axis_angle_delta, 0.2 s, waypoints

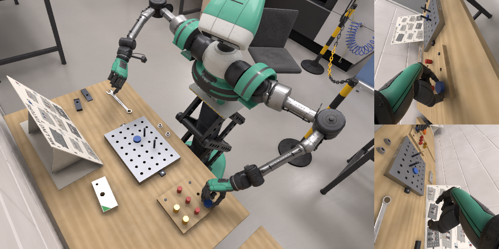R 444 -263 159, 57 -3 -82, 36 90 22, 32, tips 15 14 124, 15 79 125, 6 44 74, -10 40 67, -22 39 60. L 411 391 38, 49 19 -85, -40 91 -3, 19, tips 15 -22 124, 15 -68 126, 6 -44 69, -10 -41 61, -21 -40 55. Base. Camera 850 564 970, -51 -43 -75, -75 64 14

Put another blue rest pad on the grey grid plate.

right position: 0.0 0.0 0.0; rotation: -0.24 -0.97 0.09 0.5; gripper: 3.3; thumb: 0.0 0.0 0.0; index: 0.0 0.0 0.0; middle: 0.0 0.0 0.0; ring: 0.0 0.0 0.0; little: 0.0 0.0 0.0
left position: 0.0 0.0 1.7; gripper: 0.4; thumb: 0.1 -1.1 -0.2; index: 0.2 1.1 -0.3; middle: 0.0 0.0 -0.4; ring: 0.0 0.0 -0.3; little: 0.0 -0.1 -0.3
base: 0.0 0.0 0.1
